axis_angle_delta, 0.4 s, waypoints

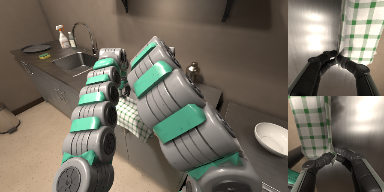R 510 -285 48, -1 0 -100, 59 -81 -1, 0, tips 0 -10 144, 12 3 146, -12 3 146. L 721 -131 46, 10 -6 -99, -59 80 -10, 0, tips 0 10 144, 12 -5 147, -12 -3 146. Camera 31 -28 593, 74 -25 -63, -32 -95 0

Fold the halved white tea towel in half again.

right position: 5.8 -8.1 -1.0; rotation: 0.00 -0.84 0.54 3.7; thumb: 0.0 3.7 -2.7; index: 0.0 -3.0 -2.0; middle: 0.0 -3.1 -2.1
left position: 5.9 -7.8 -0.7; rotation: -0.53 -0.85 0.02 15.1; thumb: 0.0 -3.8 -2.8; index: 0.0 3.4 -2.3; middle: 0.0 3.1 -2.0
